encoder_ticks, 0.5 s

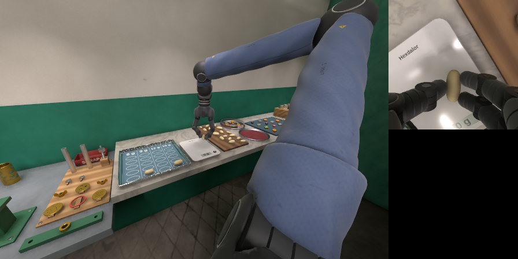R joints 15 133 -19 116 -70 35 -94, 444 -690 84, 0 -1 -100, -92 -40 1, 14, tips 0 -19 177, 15 17 178, -15 17 178. Torso joints 373. Base. Head -56 22. Camera 104 -84 406, 51 -77 -38, -83 -56 0
2215,3558,1831,3373,1257,2449,984,14,0,-19,177,15,17,178,-15,17,178,373,0,0,2048,1409,2301

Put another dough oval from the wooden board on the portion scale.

2198,3518,1866,3418,1260,2412,1189,0,0,-15,175,15,14,177,-15,14,177,374,0,0,2048,1410,2301
